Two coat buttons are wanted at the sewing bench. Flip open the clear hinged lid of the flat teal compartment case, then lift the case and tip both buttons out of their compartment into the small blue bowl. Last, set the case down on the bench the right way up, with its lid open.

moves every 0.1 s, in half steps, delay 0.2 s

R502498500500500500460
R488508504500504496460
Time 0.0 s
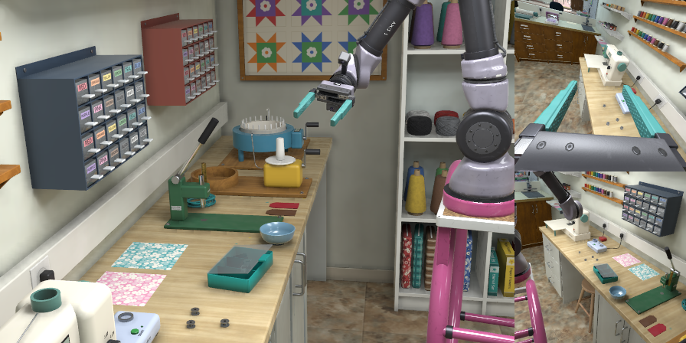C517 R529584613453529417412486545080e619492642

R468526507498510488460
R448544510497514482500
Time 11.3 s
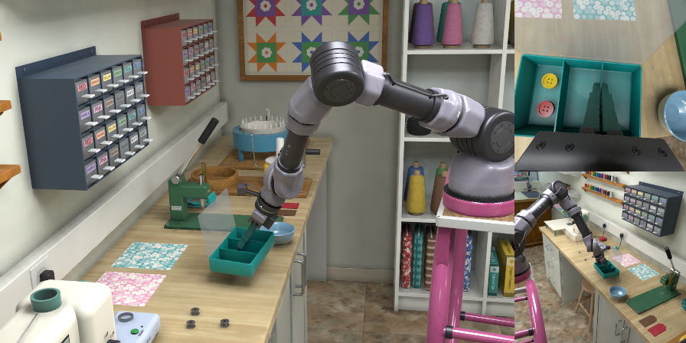C517 R482682673452582530536488593002e543554599

R511468522512500500500
hold
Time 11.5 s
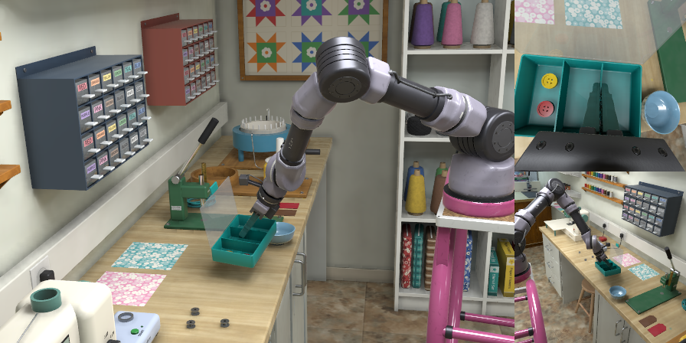C517 R484676676453581535536481591002e545552596

hold
R502494502
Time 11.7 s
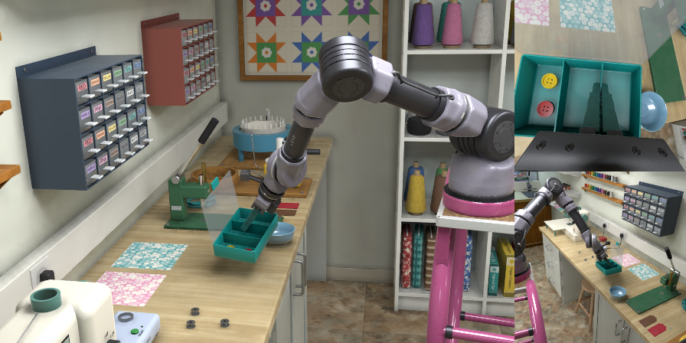C517 R485675677453580537536479591002e545553595

R504494502500502500500
R511486516508506500500
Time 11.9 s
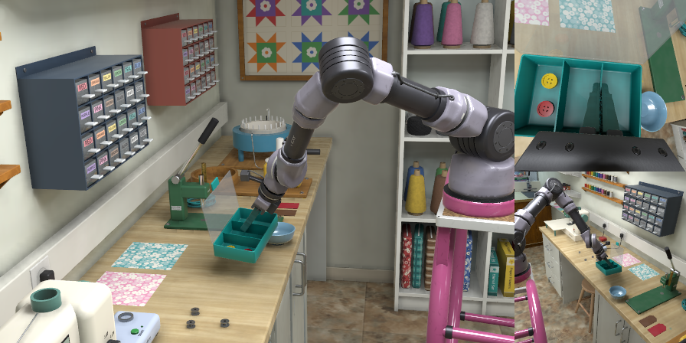C517 R485675677452580537536479591002e545553595

R517474529516512501500
R523466537522516501500
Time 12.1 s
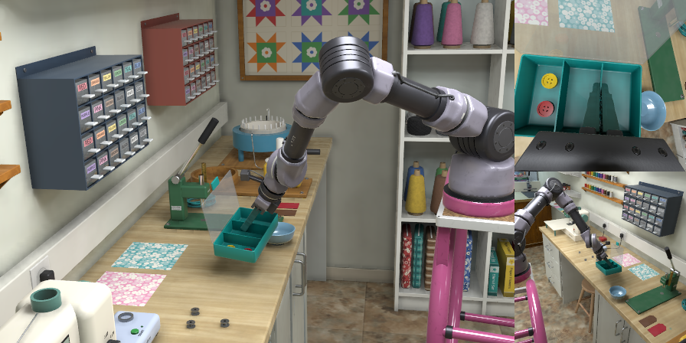C517 R485674679454579540538476590002e546554593

R528462545526518501500e514548435
R530460547528520501500e514560433
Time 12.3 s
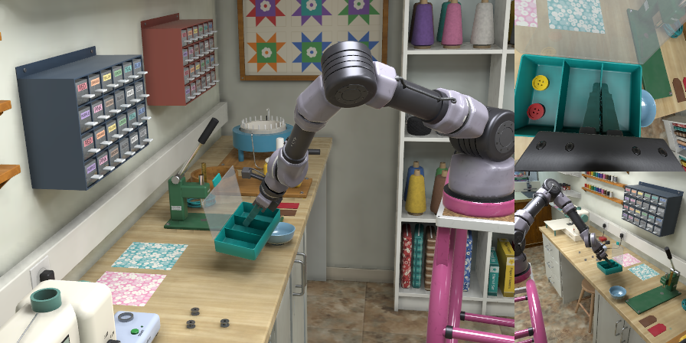C517 R487671683456575549543469585002e547557588

R530460545530522499500e512560440
R527462543530522499500e510556454
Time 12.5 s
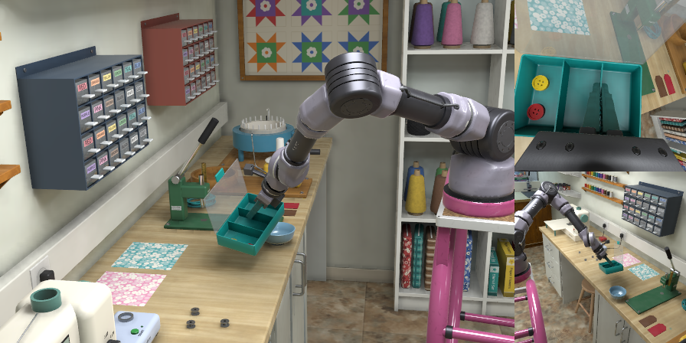C517 R490667688460569560549461578002e548563580

R525464541528522499500e505548468
R527466539528524499500e501540482
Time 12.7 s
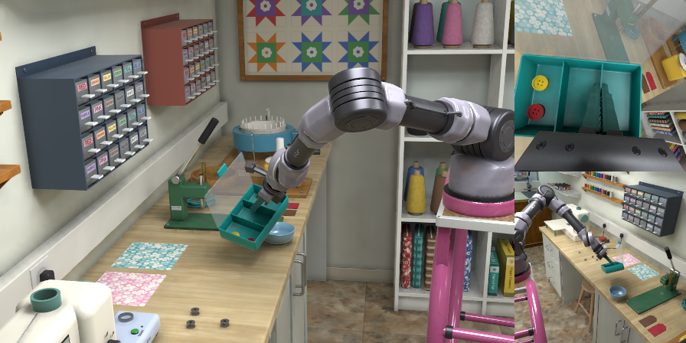C517 R493663693466562571555452569002e550569575

R525470537528524499500e496530494
R527474535526524497500e490520506
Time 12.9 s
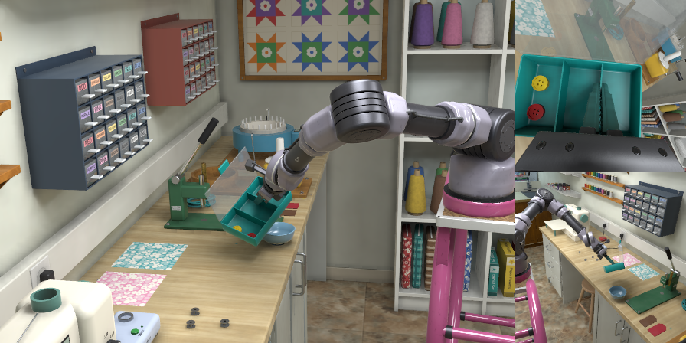C517 R496660697473554580560445558002e550573573

R525476535526524495500e485510519
R527478533526524495500e479504529
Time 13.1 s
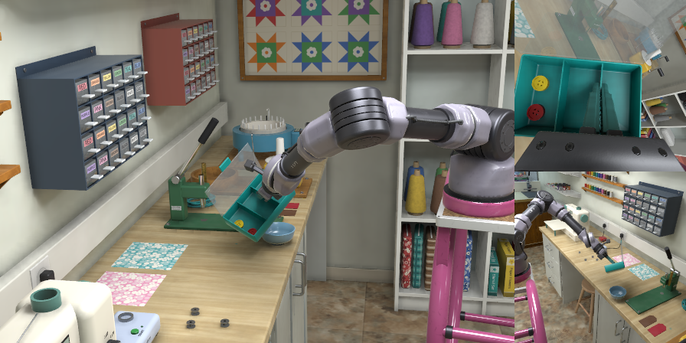C517 R498657701481546587565439546002e549575573

R525478531526524493500e477504535
R525480529524522489500e475510535
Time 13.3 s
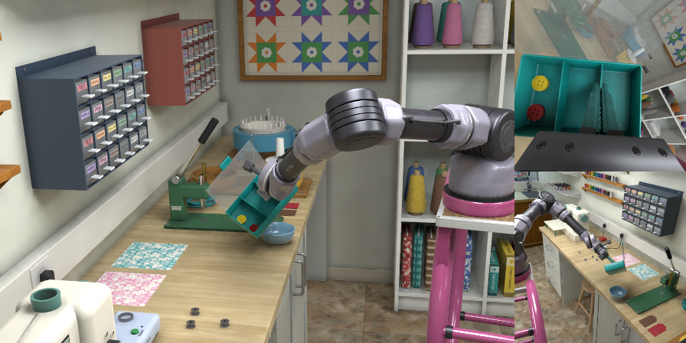C517 R501655705490537592567434534002e547576576

R525482531522520485500e475514537
R525482533523514481500e475520535
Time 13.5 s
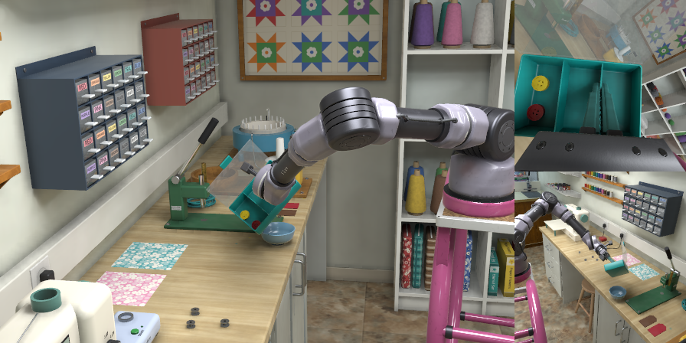C517 R504653708500529596567429521002e544577580

R525484533523508479500e481534521
R523486531523500477500e488556502
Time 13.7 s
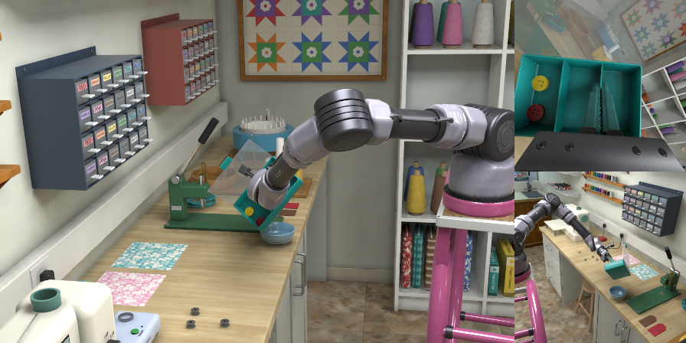C517 R506651711507520598562422511002e541579584

R519486529525496477500e494570492
R517490525523496481500
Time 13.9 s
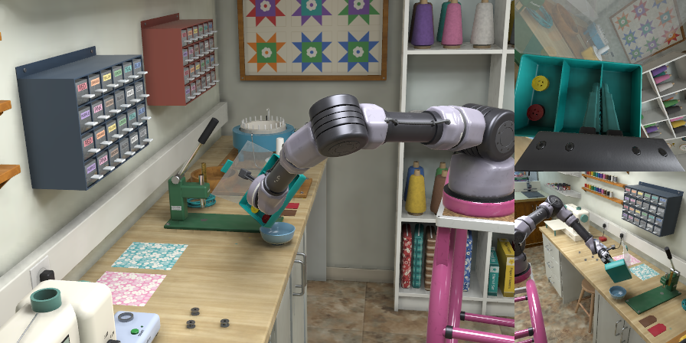C517 R508650715509510599555417504002e540584584

R513494520518496485500
R508494512510496492500
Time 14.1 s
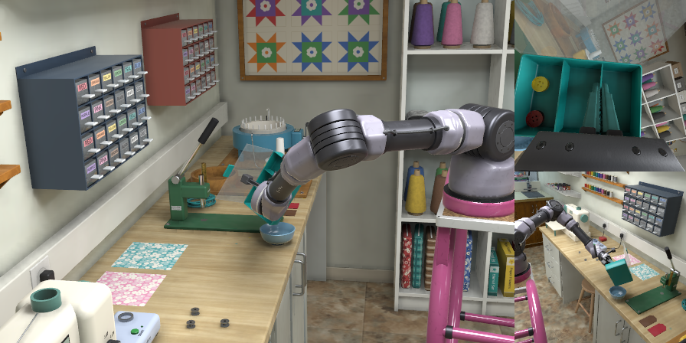C517 R510649718508500600548413496002e539592584

R504496504
hold
